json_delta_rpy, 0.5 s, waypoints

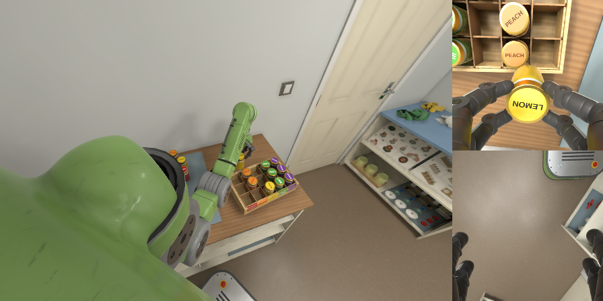R 379 -370 1065, 0 0 -100, 0 100 0, 126, tips 18 -74 147, 18 74 147, -18 74 147, -18 -74 147. L 536 360 1057, -1 1 -100, -93 38 1, 29, tips 19 22 146, 18 -23 146, -18 -24 146, -18 24 146. Base. Head 42 47. Camera 93 54 1672, 50 46 -73, 67 -74 0

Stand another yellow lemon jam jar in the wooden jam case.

{"right": {"position": {"x": 0.1, "y": -0.5, "z": -0.3}, "rotation": {"roll": 0.1, "pitch": 0.0, "yaw": 0.0}}, "left": {"position": {"x": 62.9, "y": -68.8, "z": 0.7}, "rotation": {"roll": -0.2, "pitch": -0.4, "yaw": -0.1}, "grip": 0.11, "thumb": {"thumb_x": -1.0, "thumb_y": -16.0, "thumb_z": -5.0}, "index": {"index_x": 1.0, "index_y": 23.0, "index_z": -9.0}, "middle": {"middle_x": 1.0, "middle_y": 24.0, "middle_z": -9.0}, "ring": {"ring_x": 1.0, "ring_y": -24.0, "ring_z": -9.0}}, "base": {"forward": -0.1, "left": 0.1, "turn_left": 0.0}, "head": {"pan": -0.1, "tilt": 0.0}}
